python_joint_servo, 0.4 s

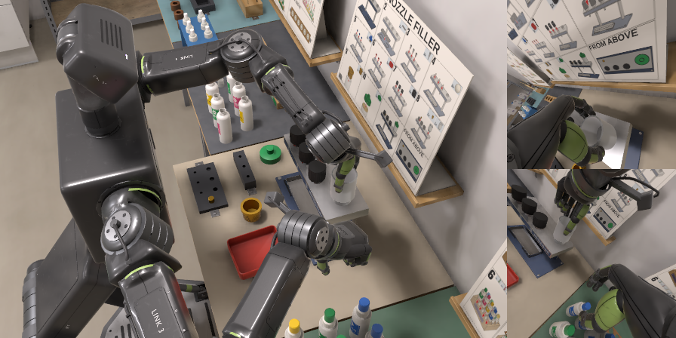R joints 117 86 -103 130 -95 66 -153, 392 -297 256, -1 0 -100, 94 35 -1, 45, tips 15 17 124, 24 77 125, 7 77 125, -10 40 65, -21 39 59. L joints 105 -15 -97 65 78 -109 125, 487 -98 255, -1 -1 -100, -64 -77 1, 54, tips 13 -11 124, 24 -80 126, 6 -80 125, -10 -40 66, -22 -39 60. Torso joints 388. Base. Camera 126 -814 1151, 15 66 -74, 96 -27 -5
right.servo_j([2.049, 1.493, -1.802, 2.271, -1.663, 1.156, -2.671])
right.gripper.move(0.045)
right.move_thumb(0.015, 0.017, 0.124)
right.move_index(0.024, 0.077, 0.125)
right.move_middle(0.007, 0.077, 0.125)
right.move_ring(-0.010, 0.040, 0.065)
right.move_little(-0.021, 0.039, 0.059)
left.servo_j([1.832, -0.256, -1.685, 1.140, 1.365, -1.903, 2.175])
left.gripper.move(0.054)
left.move_thumb(0.013, -0.011, 0.124)
left.move_index(0.024, -0.080, 0.126)
left.move_middle(0.006, -0.080, 0.125)
left.move_ring(-0.010, -0.040, 0.066)
left.move_little(-0.022, -0.039, 0.060)
torso.move(0.388)
base.move(0.000, 0.000, 0.000)

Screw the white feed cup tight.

right.servo_j([2.049, 1.495, -1.802, 2.272, -1.663, 1.156, -2.672])
right.move_ring(-0.010, 0.040, 0.066)
left.servo_j([1.827, -0.268, -1.686, 1.115, 1.372, -1.917, 2.181])
left.gripper.move(0.037)
left.move_thumb(0.015, -0.017, 0.124)
left.move_index(0.024, -0.075, 0.126)
left.move_middle(0.006, -0.075, 0.125)
left.move_little(-0.021, -0.039, 0.059)
